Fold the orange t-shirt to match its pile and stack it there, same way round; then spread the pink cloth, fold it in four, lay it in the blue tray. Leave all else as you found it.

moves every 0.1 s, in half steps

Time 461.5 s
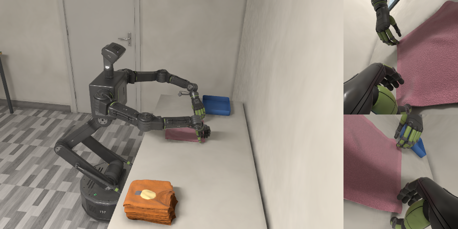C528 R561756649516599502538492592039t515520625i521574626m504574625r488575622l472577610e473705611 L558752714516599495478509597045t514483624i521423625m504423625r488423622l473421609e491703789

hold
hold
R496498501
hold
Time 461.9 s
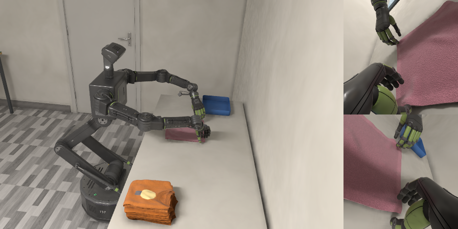C528 R561755648516599502538492592039t515520625i521574626m504574625r488575622l472577610e473705611 L558752714516599495478509597046t514483624i521423625m504423625r488423622l472421609e491703789

hold
R495476497 L496476503
R493454493e499474492 L495454505
R489446493500502500500e496466486 L491446507500498500500
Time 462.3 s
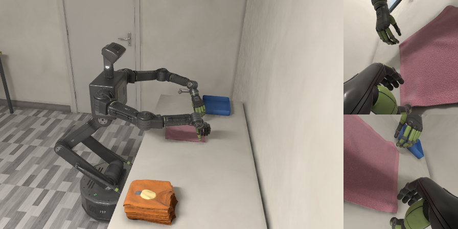C528 R560749647516599502538492592039t515520625i521574626m504574625r488575622l472577610e473702609 L558746715516599495477509597046t514483624i521423625m504423625r488423622l472421609e491701790

R487450496500506502500 L487450508500494502500
R482454499501514504500 L483454510501484504500
R472454502503524508500 L478456515501476506500
R460454504503530510500 L466456519499470508500
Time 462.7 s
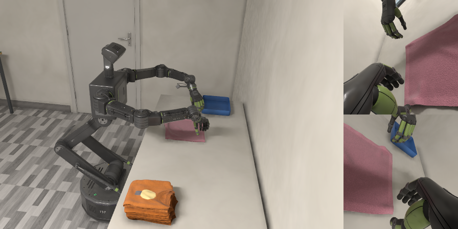C528 R555740647512599501551493586039t515520625i521574626m504574625r488575622l472577610e469696603 L554736717513599497464508593046t514483624i521423625m504423625r488423622l472421609e488695794

R450456503501532508500 L459458522499468510500
R440460502501534508500 L453460525501466510500
R434464503503536510500 L449464525501466510500
R432468505504536512500 L447470524499464510500
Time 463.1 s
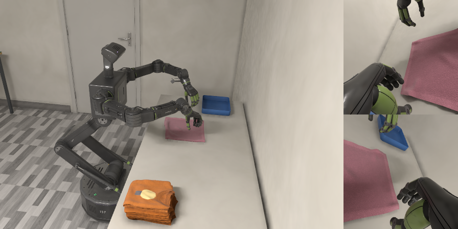C528 R544732648507600500569495572039t515520625i521574626m504574625r488575622l472577610e460688592 L545729722507600500444504583046t514483624i521423625m504423625r488423622l472421609e483688803

R432472505504536512500e462460471 L446474522500464512500e474474530
R438480505504536512500 L450480517500466512500e479474521
R444486504504536512500 L453486513499468510500
R446490503504534512500 L457490510499470510500
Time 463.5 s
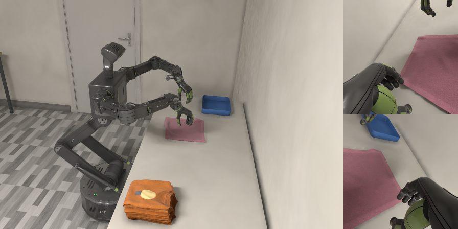C528 R529728649498600501588501548039t515520625i521574626m504574625r488575622l472577610e452681586 L532725727499600500422499563046t514483624i521423625m504423625r488423622l472421609e478683808

R448490505503534510500 L461490509497472510500
R450492505503534510500 L461490507497472510500
R452492505503534510500 L463492507499474510500
R456494506503532510500 L464494505499476510500
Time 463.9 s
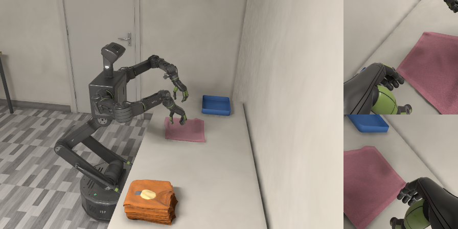C528 R518726650492600505597506524039t515520625i521574626m504574625r488575622l472577610e447678584 L524723728491600498411493546046t514483624i521423625m504423625r488423622l472421609e475681810

R458494506503530510500 L466494505499476510500
R460496506503528508500e492484499 L469496506499478508500
R465496507503526508500e494484501 L472496504499480506500
R469498506503524508500e496488501 L474496504499480506500
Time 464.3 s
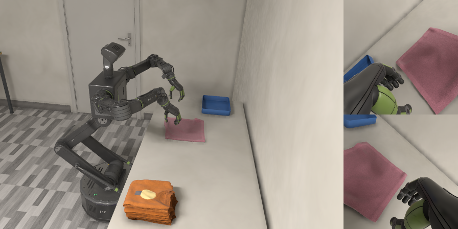C528 R510726651488599509599512504039t515520625i521574626m504574625r488575622l472577610e445675583 L517723729486599495405489530046t514483624i521423625m504423625r488423622l472421609e474680811

R473498506503520506500 L478498503499484506500
R482498502 L486498502501492504500
R494498501500504502500
L498498498500500500500
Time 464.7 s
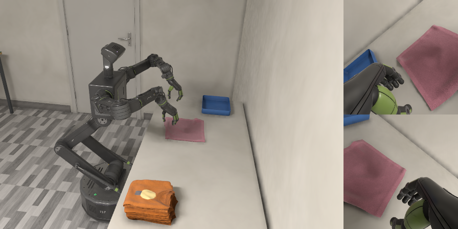C528 R507726652487598511599514496039t515520625i521574626m504574625r488575622l472577610e445674583 L515723730484599494404486525046t514483624i521423625m504423625r488423622l472421609e474679811

hold
R496498503t500499500i500501500m500501500r500501500l500501500 L498500498
R495508511497500496500 L491504495500498498500
R493520519495502491500t500498500i500502500m500502500r500502500l500502500 L483512492501496494500t501499500
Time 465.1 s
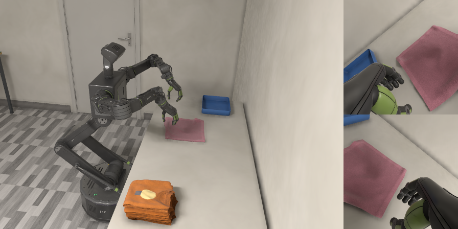C528 R507727653488599510599513496041t515519625i521575626m504575625r487576622l472578610e446674584 L515723729485599493404487524046t514483624i521423625m504423625r488423622l472421609e474679811

R491530525494504489500 L481516491501494492500i500501500
R492534527492506489500t500497500i500502500m500502500r500502500l500502500 L478520489501494492500i500500501r500501500l500501500
R492538527492508487500 L478522489501494492500t500495500i500502500m500501500e505496493
R493540525492508485500t501497500i500503500m500503500r500503500l500503500 L478524489503492490500t500499500i500501500m501500500
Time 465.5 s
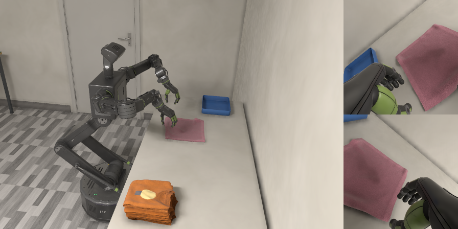C528 R506735659498600505599502490046t514516625i521577626m504577625r487578622l472580610e451675588 L510729726493600494402494519042t515481624i521424625m504423625r488424622l472421609e475680810

R493544519490506485500m500502500 L478522487503492490500m500501500
R494544515492506487500e532510526 L480524487501494490500t500502500
R495544511495504491500e527516520 L484526488503496490500
R497544506e520524513 L484526490505498491500
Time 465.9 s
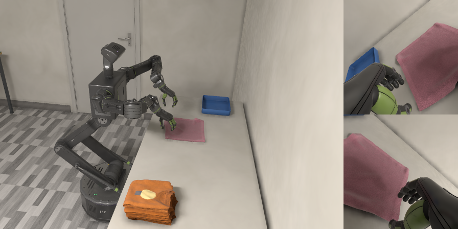C528 R505745662507600499599493487049t515515625i521579626m504579625r487580622l472582610e458678593 L507735724501600496401502514043t515482624i521424625m504424625r488424622l472422609e478680807

R498544502 L486524490505498493500
R498542500 L488524489503500494500
R498536500 L491520491503500494500
R498530500 L491516495503500494500
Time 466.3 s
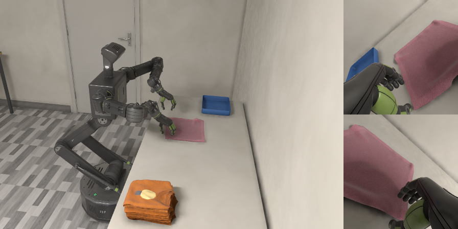C528 R505755662507600499599493487049t515515625i521579626m504579625r487580622l472582610e461684594 L505740722506600498401506514043t515482624i521424625m504424625r488424622l472422609e482683803

R498518500
L498500498
hold
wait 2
R500500500
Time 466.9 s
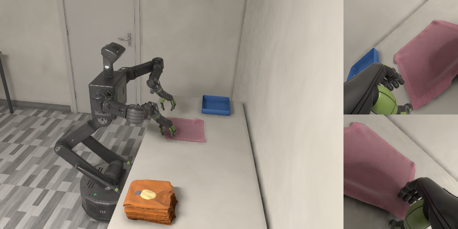C528 R505756662507600499599493487049t515515625i521579626m504579625r487580622l472582610e461685594 L505740722507600499401507514043t515482624i521424625m504424625r488424622l472422609e482683802

R500502500
R498504500
R498502500
R500502500
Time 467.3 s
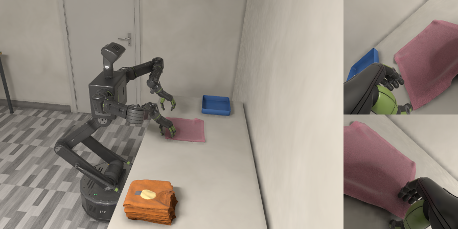C528 R505757662507600499599493487049t515515625i521579626m504579625r487580622l472582610e461686594 L505740722507600499401507514043t515482624i521424625m504424625r488424622l472422609e482683802

R500504500
R498504500
R498506500
hold
R498504498500502500500t500502500i500499500r500495500l500496500
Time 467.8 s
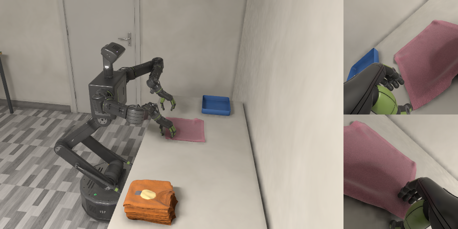C528 R506758662507600499599493487049t515515625i521579626m504579625r487580622l472582610e462686594 L505740722507600499401507514043t515482624i521424625m504424625r488424622l472422609e482683802

Rt501507500i500497500m500498500r500494500l500494500
R500502500t501512498i500494499m500497499
R502502500t501517497i500492499m500496499r500497500l500497500
R502502500i500493499m500495499r500497500l500497500 L498498500
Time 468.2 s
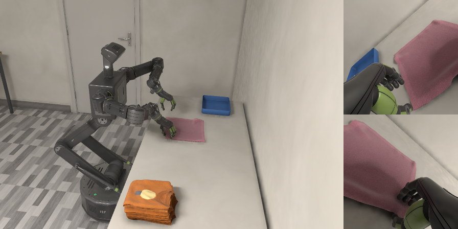C528 R506758662507600499599493486031t516528623i521572625m504576624r487574622l472576610e462687594 L505741722507600499401507514043t515482624i521424625m504424625r488424622l472422609e482683802

R500500500t500512498i500493499m500494500r500496500l500496500
R500500500t500509499i500493499m500494500r500496500l500495500
R502502498t500507499i500494499m500495500r500496500l500495500
Rt500505499i500494500m500495500r500495500l500495500
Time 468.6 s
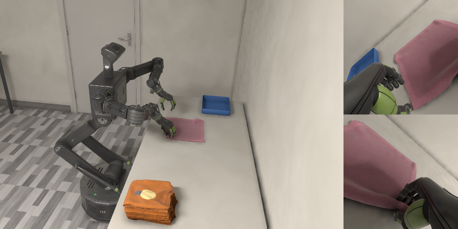C528 R507758662507600499599493486014t516538621i521565624m504569624r487568622l472570610e462687595 L505740722507600499401507514043t515482624i521424625m504424625r488424622l472422609e482683802

R500502498t500502500m500496500r500495500l500495500
R502502500t500502500m500496500r500495500
Ri500497499r500496500l500497500
R500502500t500502500i500497500m500497500r500497500l500497500
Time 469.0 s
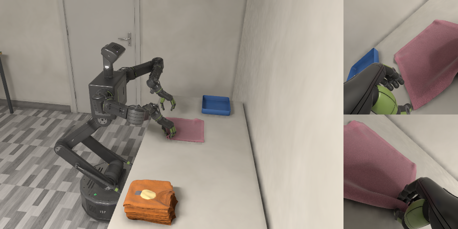C528 R508758662507600499599493486009t516539621i521562624m504565624r488563622l472565610e462687595 L505740722507600499401507514043t515482624i521424625m504424625r488424622l472422609e482683802

R502504498t500503499r500498500
R502502498t500505499i499496500m500497500r500498500l501498500
R502502498t501508498i499496499m500497500r500498500l501498500
Ri500496499m500497500r500498500
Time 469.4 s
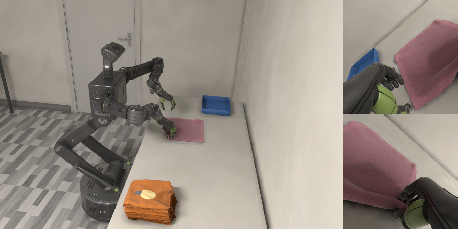C528 R508758662507600499599493486006t515540622i520560624m504562624r488560622l473562610e462687595 L505740722507600499401507514043t515482624i521424625m504424625r488424622l472422609e482683802

R502504498t501509497i500495498m500497499r500498500l500498500
Ri500494498r500498500l500498500
R502502500m500497500
R502502500
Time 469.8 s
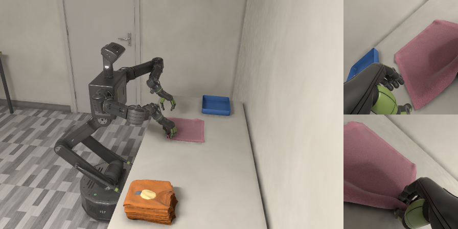C528 R509758662507600499599493486005t515540622i521559624m504561624r488558622l473560610e462687595 L505740722507600499401507514043t515482624i521424625m504424625r488424622l472422609e482683802

R502502498
R502502498t501509497l500499500
R504502497r500499500
hold
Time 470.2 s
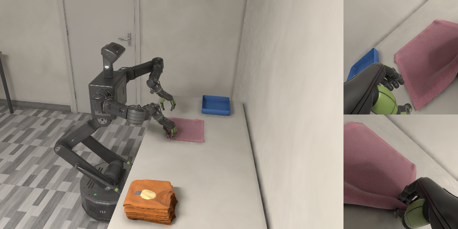C528 R510758662507600499599493486004t515540622i521559624m504560624r488558622l473559610e462687595 L505740722507600499401507514043t515482624i521424625m504424625r488424622l472422609e482683802

Rm500498500
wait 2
Rt501510497i500494499
hold
Rm501497499l500499500
Rt501511496i499493498r500499500
Rm500496499l500498500
R500502500
R500498500r500499500
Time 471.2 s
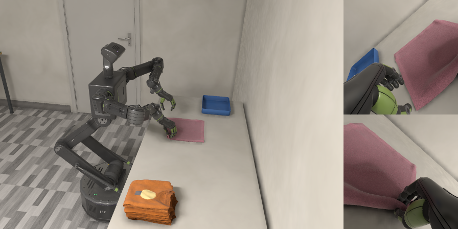C528 R510758662507600499599493486004t515540622i520559625m504560624r488556622l473557610e462687595 L505740722507600499401507514043t515482624i521424625m504424625r488424622l472422609e482683802

R500492498
R502484498
R502480500i500492498
R502478500
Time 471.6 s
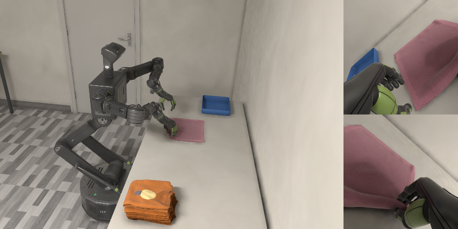C528 R510756662507600499599493486004t515540622i520559625m504560625r488555622l473557610e462686594 L505741722507600499401507514043t515482624i521424625m504424625r488424622l472422609e482683802

R502476500t502512496r500499500
R502476500i500492497m501496499
R504478499m501495499l500499500
R506480499r500499500
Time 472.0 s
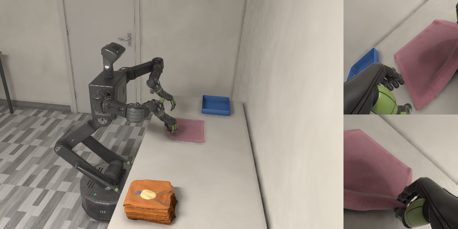C528 R511752662507600499599493486004t515540623i521558625m504560625r488555622l473557610e461683594 L505740722507600499401507514043t515482624i521424625m504424625r488424622l472422609e482683802

R506480499t501513495m500495498
R504482499
R504486499
R502490500
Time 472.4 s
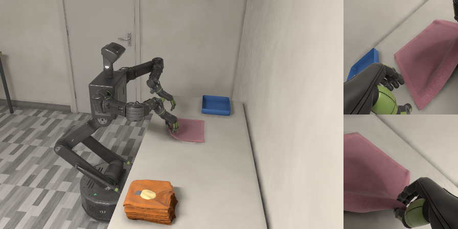C528 R513748661507600499599493486003t515540623i521559625m504559625r488554622l473556610e461682594 L505740722507600499401507514043t515482624i521424625m504424625r488424622l472422609e482683802

hold
hold
hold
R492498501499500494500
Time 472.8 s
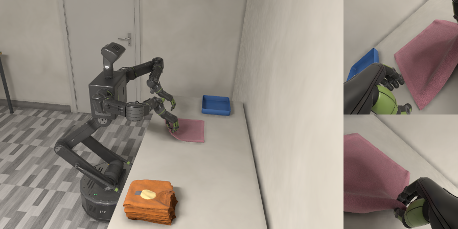C528 R513747661507600499599493486003t515540623i521559625m504559625r488554622l473556610e461682594 L505740722507600499401507514043t515482624i521424625m504424625r488424622l472422609e482683802

R486498500498500488500e498498498
R484498498498500488500
R484496500498500488500
R484496500498500488500
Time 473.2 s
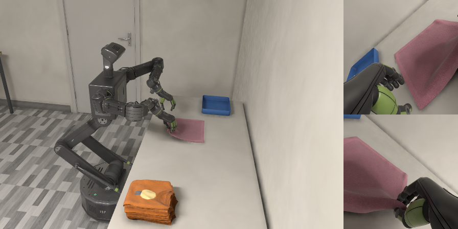C528 R510747661517599498598483486003t515541623i521559625m504559625r488554622l473556610e460682594 L505740722507600499401507514043t515482624i521424625m504424625r488424622l472422609e482683802

R486496500498500488500
R490498499
hold
hold
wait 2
